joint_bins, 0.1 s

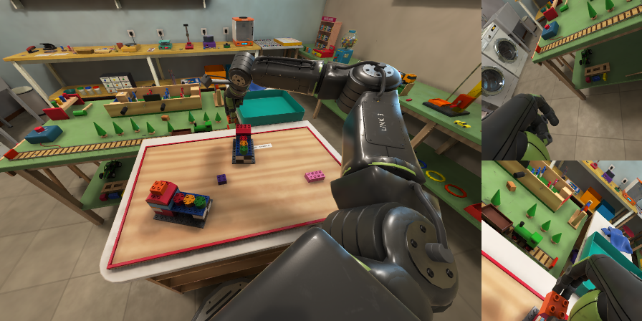R joints 115 57 -111 92 72 -68 59, 579 -354 156, 0 0 -100, 94 -35 0, 26, tips 15 23 124, 24 64 125, 7 64 125, -10 41 57, -22 41 51. L joints -37 132 22 95 97 -39 46, 548 374 130, -4 -1 -100, -99 -16 4, 33, tips 15 -14 110, 15 -80 111, 6 -44 74, -10 -41 66, -22 -40 59. Torso joints 315. Base. Head -36 45. Camera 88 -47 486, 57 -41 -71, -58 -81 0

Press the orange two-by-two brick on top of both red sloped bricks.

129 132 127 132 123 121 139 29 128 128 128 128 128 128 128 128 128 128 128 128 128 128 128 128 128 128 128 128 128 128 90 128 128 128 128 128 128 128 128 128 128 128 128 128 128 128 128 128 128 128 128 128
